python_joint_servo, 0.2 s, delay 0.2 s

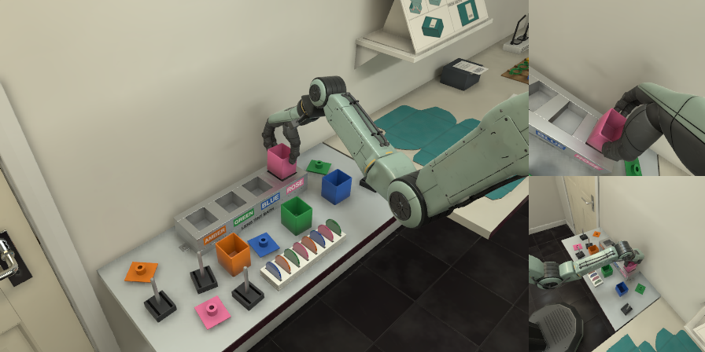R joints 19 25 84 12 -72 -15, 723 -162 137, 4 3 -100, 100 -7 3, 61, tips 20 15 149, 30 96 150, 8 95 150, -13 52 67. Torso joints 775. Base. Camera 34 570 843, 57 -54 -62, -71 -70 -4
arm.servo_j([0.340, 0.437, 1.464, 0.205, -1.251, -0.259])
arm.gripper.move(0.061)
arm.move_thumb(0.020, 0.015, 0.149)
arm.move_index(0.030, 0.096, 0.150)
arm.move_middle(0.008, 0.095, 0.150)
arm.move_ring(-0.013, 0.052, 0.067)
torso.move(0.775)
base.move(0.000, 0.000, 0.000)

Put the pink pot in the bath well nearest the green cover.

arm.servo_j([0.346, 0.435, 1.449, 0.219, -1.229, -0.278])
arm.gripper.move(0.046)
arm.move_thumb(0.021, 0.029, 0.148)
arm.move_index(0.030, 0.089, 0.150)
arm.move_middle(0.008, 0.088, 0.149)
